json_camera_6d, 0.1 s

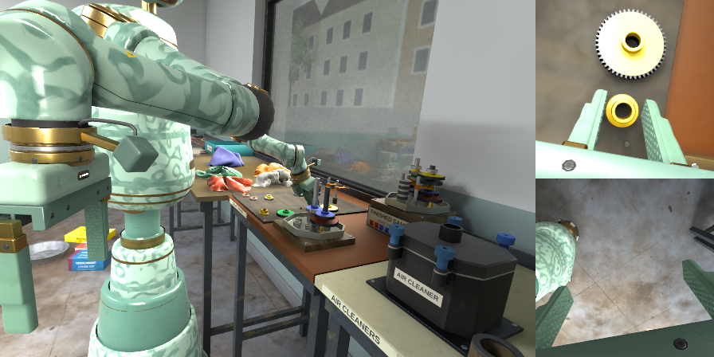R -203 99 298, -6 98 21, 4 22 -98, 110. L 168 98 1072, 40 83 40, 41 23 -88, 36. Base. Camera 338, 6 -98 -21
{"right": {"position": [-0.203, 0.099, 0.298], "rotation": [0.997, 0.048, 0.054, 0.043, 0.216, -0.975], "gripper": 0.110}, "left": {"position": [0.168, 0.098, 1.072], "rotation": [0.818, -0.517, 0.252, 0.414, 0.225, -0.882], "gripper": 0.036}, "base": [0.000, 0.000, 0.000]}

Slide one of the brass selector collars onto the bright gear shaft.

{"right": {"position": [-0.203, 0.099, 0.298], "rotation": [0.997, 0.047, 0.054, 0.043, 0.216, -0.976], "gripper": 0.110}, "left": {"position": [0.168, 0.097, 1.071], "rotation": [0.818, -0.517, 0.251, 0.413, 0.225, -0.882], "gripper": 0.000}, "base": [0.000, 0.000, 0.000]}
